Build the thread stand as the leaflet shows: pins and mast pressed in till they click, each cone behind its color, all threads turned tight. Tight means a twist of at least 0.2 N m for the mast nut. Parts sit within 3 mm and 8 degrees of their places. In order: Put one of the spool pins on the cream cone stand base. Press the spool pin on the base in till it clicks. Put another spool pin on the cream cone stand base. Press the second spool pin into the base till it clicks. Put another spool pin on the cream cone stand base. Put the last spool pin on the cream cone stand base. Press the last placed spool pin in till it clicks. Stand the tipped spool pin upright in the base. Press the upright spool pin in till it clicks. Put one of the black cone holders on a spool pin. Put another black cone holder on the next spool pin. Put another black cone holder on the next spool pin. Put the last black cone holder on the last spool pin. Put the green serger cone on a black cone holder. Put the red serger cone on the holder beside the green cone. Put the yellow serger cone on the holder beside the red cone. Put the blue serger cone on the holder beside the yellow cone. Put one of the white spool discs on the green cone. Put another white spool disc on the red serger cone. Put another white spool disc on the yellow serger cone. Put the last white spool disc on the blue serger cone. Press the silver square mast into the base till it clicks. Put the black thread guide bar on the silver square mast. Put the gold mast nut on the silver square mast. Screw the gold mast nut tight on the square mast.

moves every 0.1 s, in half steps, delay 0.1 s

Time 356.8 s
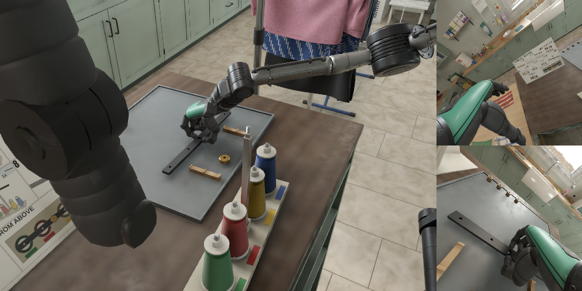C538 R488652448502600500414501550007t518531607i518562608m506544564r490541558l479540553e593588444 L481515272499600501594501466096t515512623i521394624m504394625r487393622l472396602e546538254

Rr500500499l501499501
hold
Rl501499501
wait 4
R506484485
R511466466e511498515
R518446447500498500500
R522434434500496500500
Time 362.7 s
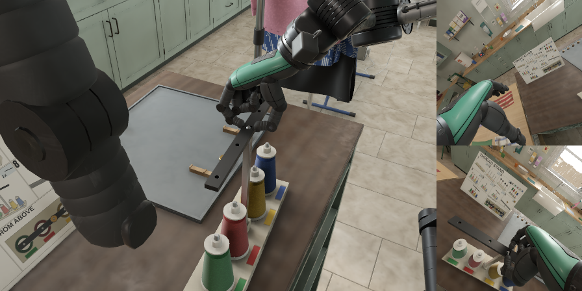C538 R512592376498599489408503539007t518531607i518561608m506544563r490541557l479539554e578571441 L481515271499600501594501466096t515512623i521394624m504394625r487393622l472396602e546538254

R501512498
R502508501
hold
hold
hold
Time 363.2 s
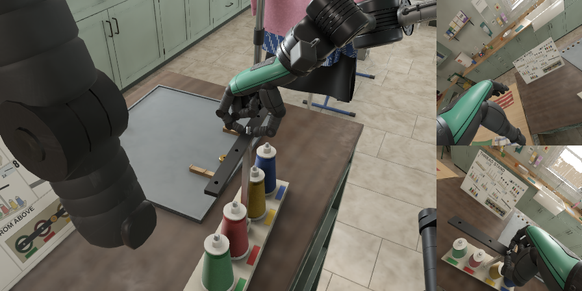C538 R512594376498599489408503539007t518531607i518561608m506544563r490541557l479539554e579572441 L481515271499600501594501466096t515512623i521394624m504394625r487393622l472396602e546538254

Rt500504498i501495498l500499500
Rt500499500i500499500l500500501
Ri500501500l500501500
Rt500498500i500502500l500501500
Rt500497501i500503500
Rt500497500i500503500
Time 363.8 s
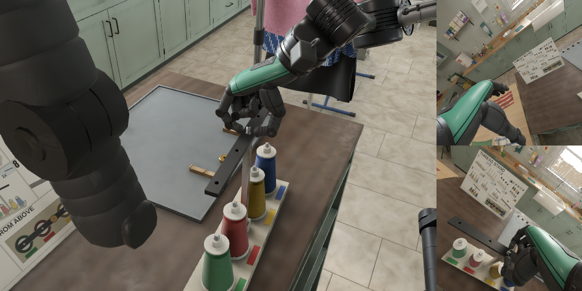C538 R512594376498599489408503539009t518529607i518563608m506544563r490541557l479539553e579572441 L481515271499600501594501466096t515512623i521394624m504394625r487393622l472396602e546538254

Rt499497500i499505500m500500505r500499504l501500502
Rm500500506l501500504
Rm500500508r500501505
Rm500500506r500500505l500500502
Rm500500504r500500504l500500502
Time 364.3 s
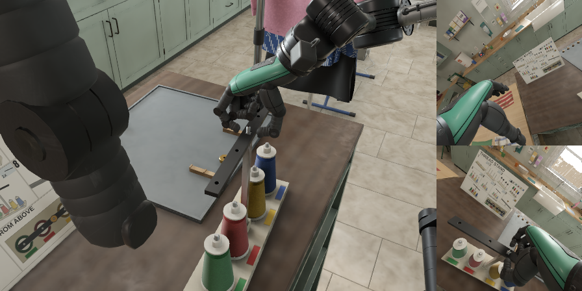C538 R512594376498599489408503539015t517526607i517568608m506543570r490540561l479539557e579572441 L481515271499600501594501466096t515512623i521394624m504394625r487393622l472396602e546538254

R500498500m500500502r500500502
R500488500r500500502l500500502
R500470500
R501450498
R501432498e482466497
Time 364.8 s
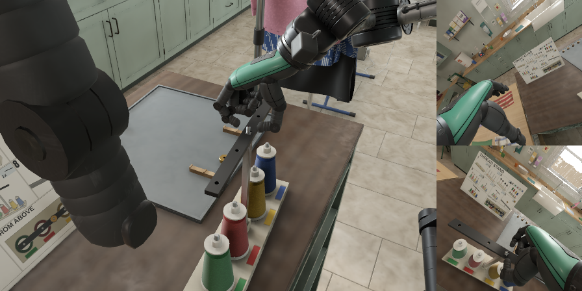C538 R512590376498599489408503539015t517526607i517568608m506543574r490540566l478539560e578571441 L481515272499600501594501466096t515512623i521394624m504394625r487393622l472396602e546538254

R501432498
R499444502e486464500
R500466500e492472504
R502484501
R502496501
